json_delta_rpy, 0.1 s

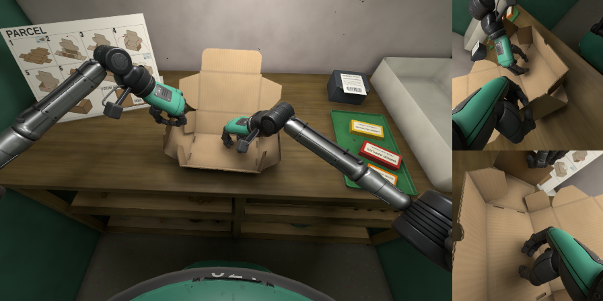R 493 0 18, 1 1 -100, 63 78 2, 24, tips 14 28 124, 24 67 126, 6 67 126, -10 40 66, -22 39 59. L 493 184 113, 18 19 -96, -5 98 19, 0, tips 17 -35 107, 20 -48 107, 6 -45 63, -10 -42 56, -22 -41 51. Base. Head 3 50. Camera 105 5 541, 58 4 -81, 6 -100 0

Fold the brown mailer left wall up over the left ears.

{"right": {"grip": 0.34, "thumb": {"thumb_x": 1.0, "thumb_y": -0.5, "thumb_z": 0.1}}, "left": {"position": {"x": -0.8, "y": -15.7, "z": 2.9}, "rotation": {"roll": 0.5, "pitch": 0.0, "yaw": 0.3}}}
